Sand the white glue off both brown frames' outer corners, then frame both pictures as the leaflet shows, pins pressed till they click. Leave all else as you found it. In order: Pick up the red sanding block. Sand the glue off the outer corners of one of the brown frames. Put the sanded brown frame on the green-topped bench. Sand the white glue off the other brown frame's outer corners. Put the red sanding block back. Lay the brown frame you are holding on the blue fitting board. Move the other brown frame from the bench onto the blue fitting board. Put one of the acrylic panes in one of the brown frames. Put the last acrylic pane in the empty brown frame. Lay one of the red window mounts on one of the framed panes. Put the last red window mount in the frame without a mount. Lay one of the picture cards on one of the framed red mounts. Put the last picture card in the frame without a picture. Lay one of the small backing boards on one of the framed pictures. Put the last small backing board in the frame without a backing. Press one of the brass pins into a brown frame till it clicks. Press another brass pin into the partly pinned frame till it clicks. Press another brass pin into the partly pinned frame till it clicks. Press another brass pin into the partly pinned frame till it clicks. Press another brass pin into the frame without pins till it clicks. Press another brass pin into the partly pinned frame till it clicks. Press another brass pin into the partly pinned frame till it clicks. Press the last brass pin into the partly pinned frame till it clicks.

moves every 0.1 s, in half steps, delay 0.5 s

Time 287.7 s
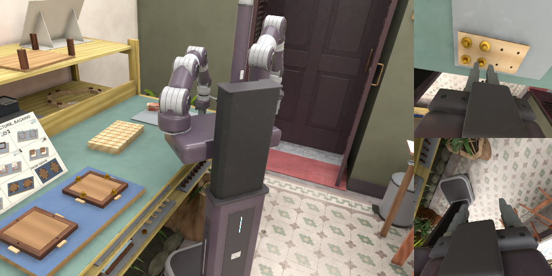C527 R592655631500600500590500544071e573541594 L505679653499600500538501592020e493578600

L498506497
L496516495500500497500
L498524494
L499528496
L499524498
L499516498
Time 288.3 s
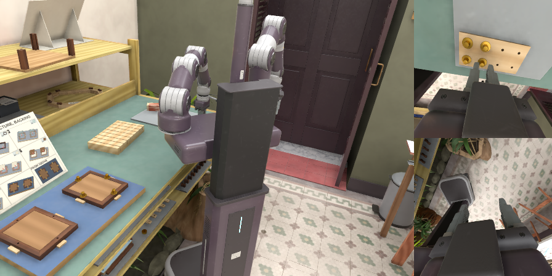C527 R592655631500600500590500544071e573541594 L504679652499600500538501592020e493578600

L499506498
hold
hold
L499500496500500500481
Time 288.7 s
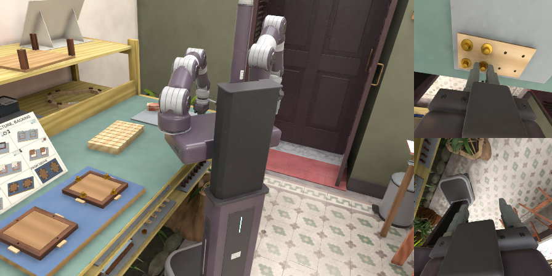C527 R592655631500600500590500544071e573541594 L504684652500600500538500592020e493581601

hold
hold
hold
hold
hold
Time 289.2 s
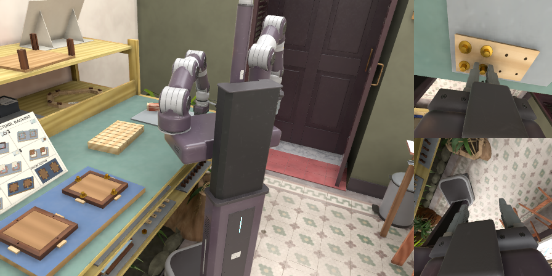C527 R592655631500600500590500544071e573541594 L504687652500600500538500592020e493583602

L499488498
L498474497
L496468495
L490468490
L471466474
L451468454
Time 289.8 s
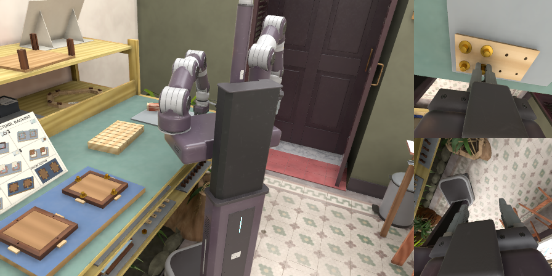C527 R592655631500600500590500544071e573541594 L504687652500600500538500592012e493583602

L427476432
L408486416
L399492408
L399492408
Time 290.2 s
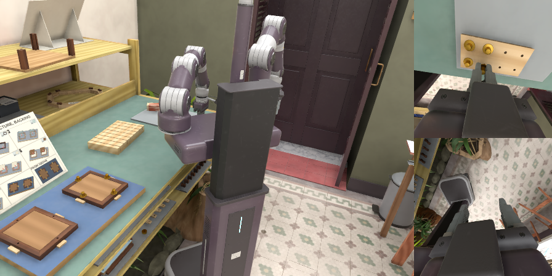C527 R592655631500600500590500544071e573541594 L502680650501600500538500592012e492578600

L399492408
L398494406
L399494408
L399494408
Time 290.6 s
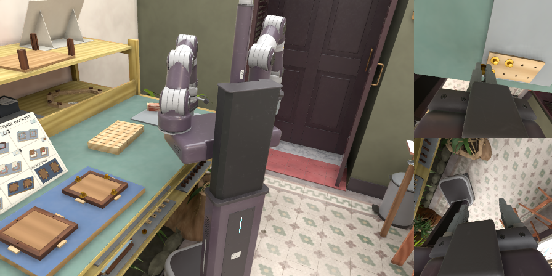C527 R592655631500600500590500544071e573541594 L486676635501600501539499592012e483566594

L398494406
L398496406
L400496410
L398494409
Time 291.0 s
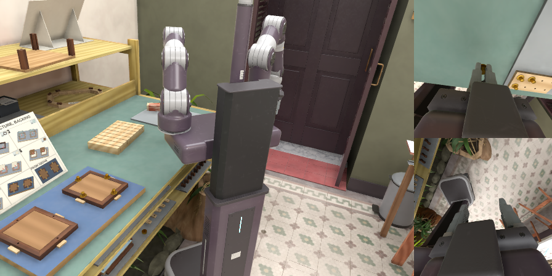C527 R592655631500600500590500544071e573541594 L464675616501600500539499592012e470557585

L399494408500500503500
L402494406
L409496401498500501500
L417496395
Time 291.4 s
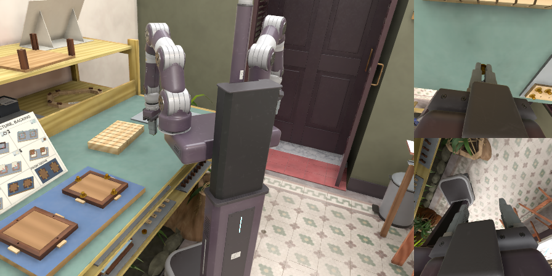C527 R592655631500600500590500544071e573541594 L442674596501600500539499592012e455553575

L431494384
L444494377
L456494373
L462494369498500501500
